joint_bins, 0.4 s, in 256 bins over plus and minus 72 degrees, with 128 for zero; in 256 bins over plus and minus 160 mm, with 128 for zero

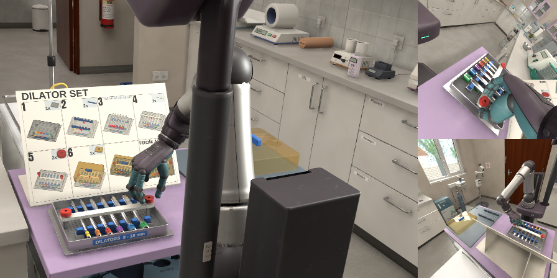R joints 8 22 -8 100 38 78 -127, 450 9 62, 1 0 -100, -13 99 0, 34, tips 15 23 124, 24 71 125, 6 72 125, -10 40 66, -21 39 59. Torso joints 610. Base. Camera -612 480 679, 80 -47 -36, -48 -87 8

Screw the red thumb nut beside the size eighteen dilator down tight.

123 140 141 109 95 153 86 90 128 128 128 128 128 128 128 128 128 128 128 128 128 128 128 128 128 128 128
